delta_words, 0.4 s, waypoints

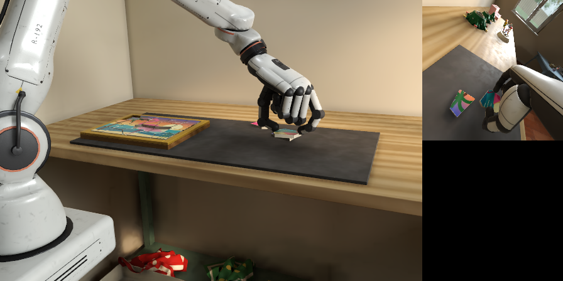R 176 267 913, 0 100 -1, 84 0 -55, 30, tips 23 32 157, 23 101 157, 9 64 89, -15 60 80, -31 59 73. Camera 309, -1 29 96, 100 3 0

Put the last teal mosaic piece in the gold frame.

R left 62 up 1 away 22 tipaway 1 ccw 34 close 16t500508497i501493497m500500500r500500499l500500500
